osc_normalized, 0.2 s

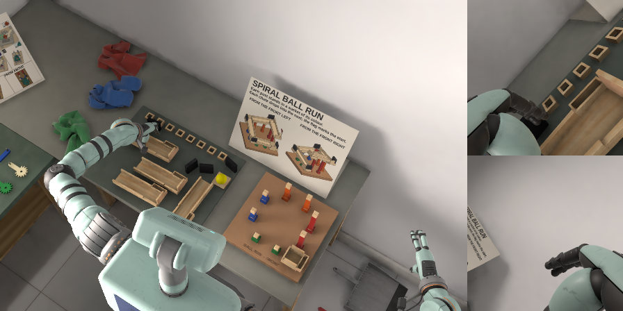R 457 -462 1133, 50 29 -82, 71 41 58, 81, tips 13 -10 103, 18 89 104, 3 90 105. L 509 487 800, 0 0 -100, -100 -1 0, 71, tips 12 3 104, 17 -79 107, 3 -82 105. Base. Camera -203 -299 2501, 42 25 -87, 53 -85 1

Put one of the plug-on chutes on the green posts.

[0.000, 0.000, 0.000, 0.000, 0.000, 0.000, -1.00, 0.000, 0.000, 0.000, 0.000, 0.000, 0.000, 0.000, 0.000, 0.000, -0.002, 0.000, -0.031, 0.000, 0.000, 0.000, -0.63, 0.000, -0.014, 0.003, -0.003, 0.011, 0.000, 0.000, 0.006, 0.000, 0.000, 0.000, 0.000]
